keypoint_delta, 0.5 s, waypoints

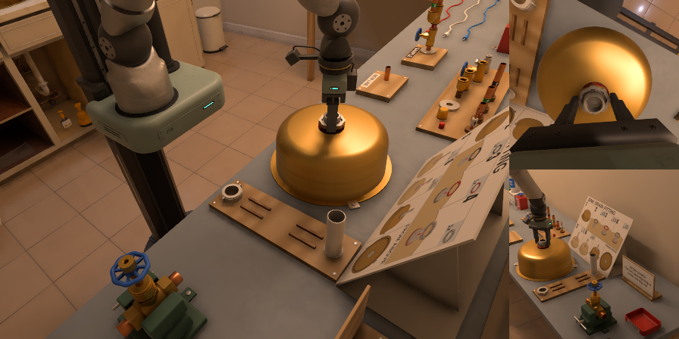R 133 449 659, 0 100 0, 18 0 98, 59. Camera 584, -7 67 74, 100 10 0

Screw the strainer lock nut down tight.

R501500499446500563554500438
